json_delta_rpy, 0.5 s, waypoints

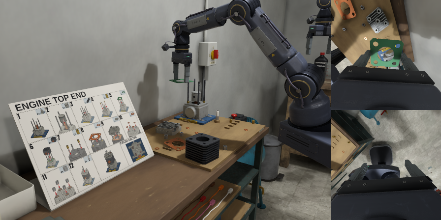R 340 -124 1209, 0 0 -100, 0 -100 0, 110. L 474 517 1090, 0 0 -100, 99 16 0, 89. Base. Camera -724 959 1298, 92 -28 -27, -29 -96 0

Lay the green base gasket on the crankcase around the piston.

{"right": {"position": {"x": 0.2, "y": -0.5, "z": 0.0}, "rotation": {"roll": 0.1, "pitch": -0.1, "yaw": 0.0}}, "left": {"position": {"x": 75.4, "y": -112.2, "z": -4.2}, "rotation": {"roll": -0.1, "pitch": -0.1, "yaw": 26.9}, "grip": 0.70}}
